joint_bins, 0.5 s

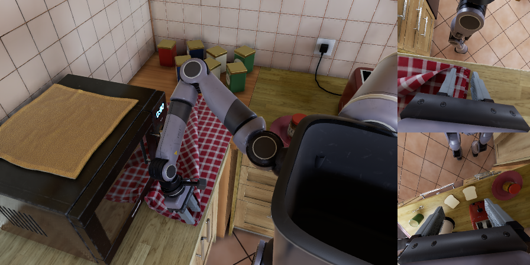R joints 154 20 -121 83 -32 98 -130, 374 -124 401, 0 0 -100, 0 100 0, 94. L joints 124 56 88 131 -113 -60 -78, -60 416 37, 4 -38 -92, -99 -10 0, 36. Torso joints 420. Camera -461 181 844, 64 33 -69, 44 -90 -2

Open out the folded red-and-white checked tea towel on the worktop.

128 128 128 128 128 128 128 255 133 133 139 132 143 144 121 97 128
